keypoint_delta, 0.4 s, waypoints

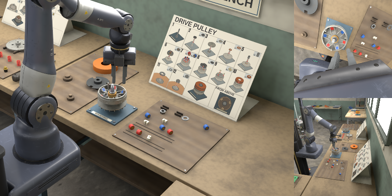R -59 844 1416, -1 100 -1, 100 1 -1, 25. Base. Camera 1000, 3 54 84, 100 -5 0

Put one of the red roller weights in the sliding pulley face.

R540511439513501534487500471 B500500500
